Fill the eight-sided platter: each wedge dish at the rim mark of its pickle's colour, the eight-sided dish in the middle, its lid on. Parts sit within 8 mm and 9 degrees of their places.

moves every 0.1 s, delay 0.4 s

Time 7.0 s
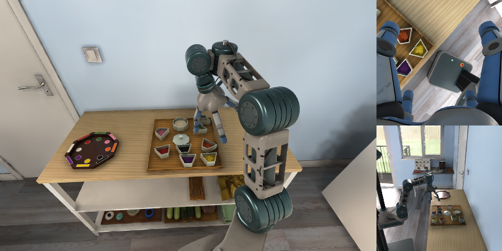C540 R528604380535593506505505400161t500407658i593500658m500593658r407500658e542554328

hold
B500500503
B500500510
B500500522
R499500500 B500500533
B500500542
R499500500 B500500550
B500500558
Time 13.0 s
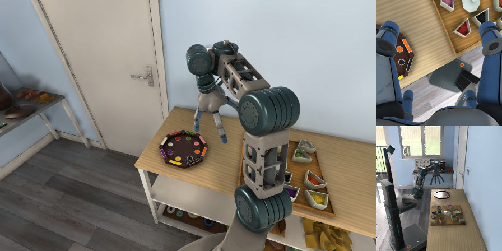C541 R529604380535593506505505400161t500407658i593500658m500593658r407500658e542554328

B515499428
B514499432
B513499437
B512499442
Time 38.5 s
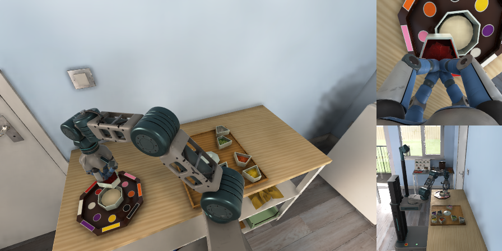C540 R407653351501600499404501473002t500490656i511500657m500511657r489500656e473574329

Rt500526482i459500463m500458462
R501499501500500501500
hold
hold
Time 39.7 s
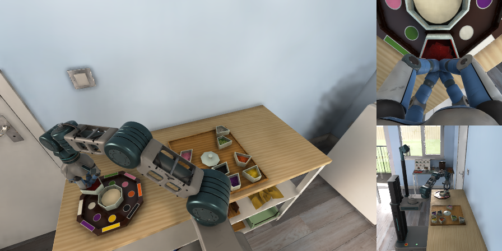C540 R393664349501600500405501468002t500489656i511500657m500510657r489500656e460583328

R500501500t500497500i503500500m500503500r497500500
Rt500496500i505500500m500505500r495500500
Rt500491500i509500499m500510499r491500499
Rt500490501i510500500m500511499r490500500
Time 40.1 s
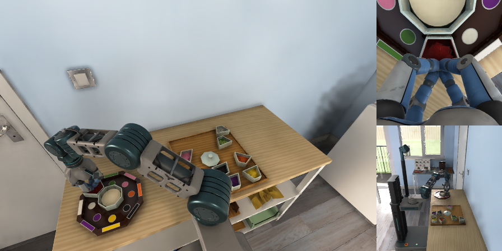C540 R393668349500600500405500468005t500488656i512500657m500512658r488500657e460584328

Rt500493501i510500500m500507500r494500501
R500498500t500498501i505500501m500502501r498500501
R501487500t500501499i499500499m500497499r502500499
R505476501500501500500t500511495i482500492m500483492r517500492
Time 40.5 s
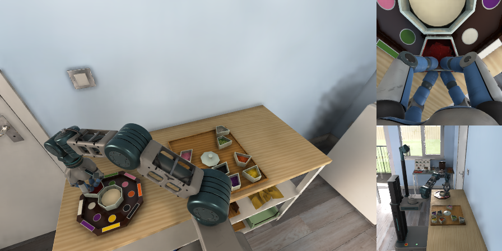C540 R393668349501600500405501468021t500480656i519500657m500520657r480500656e459584328

R524476503500508500500t500519489i468500482m500471482r529500482
R544483505500516500500t500501500i497500499m500497499r503500499e541477503
R557490508500521500500t500503500i495500498m500492497r507500497
R561495508500522500500t500491506i512500507m500511506r488500507
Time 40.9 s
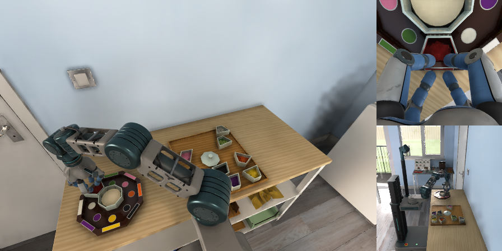C540 R394663349501600500405500469020t500480656i520500656m500519656r481500656e461582328

R561499507500522500500i510500505r490500505
R562499507499522500500t500493503
R563499508499522499500
R562499508499523499500
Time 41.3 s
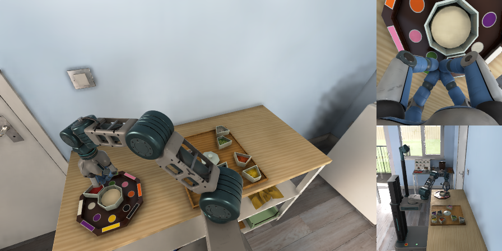C540 R416659352500600501400500496008t500486654i512500653m500512653r489500653e481571329

R561499507500523499500
R562498507500522499500
R562498508500522500500
R562499508499522500500
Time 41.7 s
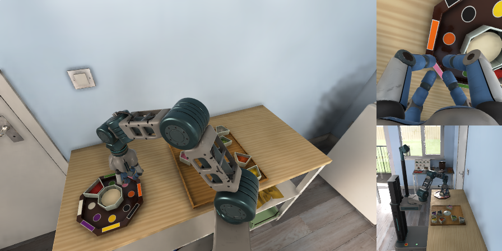C540 R443658355500600500404500529024t500479657i521500657m500521657r479500657e502562328

R561499508499522499500
R561499508500523499500
R562499508500523499500
R562499508500522500500
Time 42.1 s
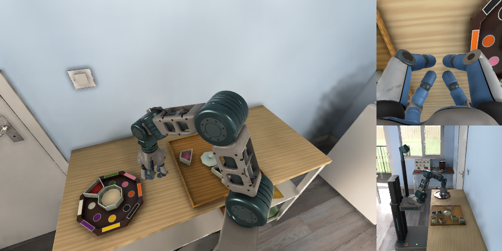C540 R469658359499600500419499559024t500479657i521500657m500521657r479500657e522556324

R561499508499522500500
R561499508500522499500e532499485
R561499508500522499500
R562499507500522500500
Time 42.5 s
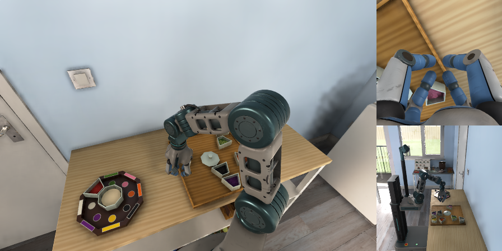C540 R496657362500600500444499583024t500479657i522500657m500521657r479500657e538553318

R561499508500523500500
R561499508500523499500
R562499507500522499500
R561500508500522500500
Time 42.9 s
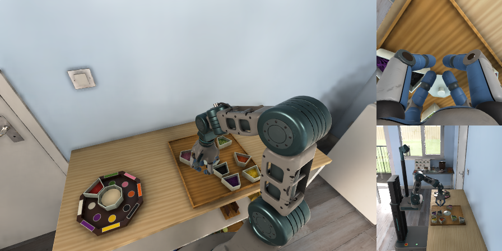C540 R523657366500600500474500597024t500479657i522500657m500521657r479500657e551552312

R561503508500522500500
R558507507500521499500
R548510506500518499500
R535510505500513499500
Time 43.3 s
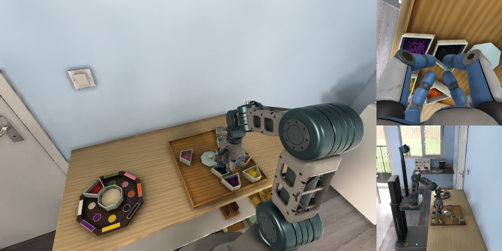C540 R549657369499600500508500600024t500479657i522500657m500521657r479500657e560552309

R519506503500507499500
hold
R500500500
hold
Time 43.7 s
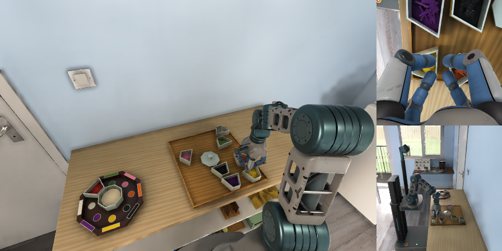C540 R570660371500600500533500594024t500479657i522500657m500521657r479500657e565554313

R500501500
R499507500
R499514501e503505505
R499515501
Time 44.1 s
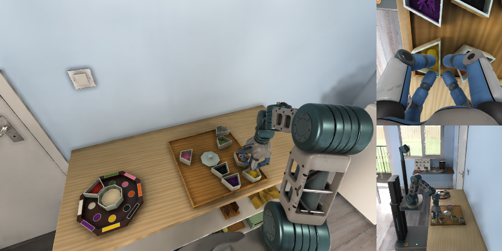C540 R572661372500600500535500593024t500479657i522500657m500521657r479500657e566554313

R500512500501500501500t500505500i496500500m500495500r505500500
R499508500
Ri495500500m500495500r505500500
Rt500505500i495500500m500495500r505500500
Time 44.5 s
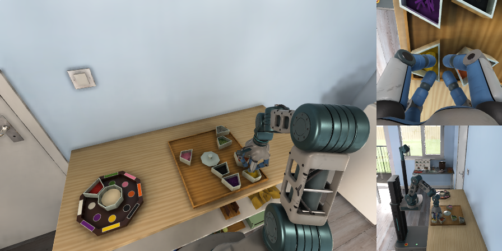C540 R572665372500600500535500594024t500479657i522500657m500521657r479500657e567556315

Rt500505500i495500500m500495500r505500500
R500500500t500505500i495500500m500495500r505500500
Ri495500500m500497500r505500500
Rt500506497i491500495m500490495r509500495
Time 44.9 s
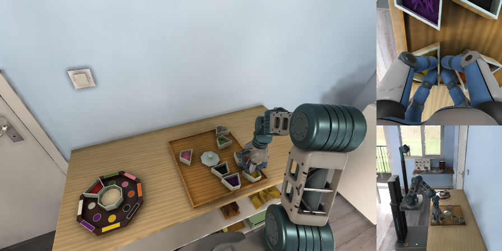C540 R571668372500600500535500594014t500484657i517500657m500516658r484500658e567556316

Rt500517489i474500483m500473482r526500482
Rt500527480i461500468m500460467r539500467
Rt500528478i459500464m500458463r541500463
Rt500527480i461500466m500459465r540500465
Rm500460465
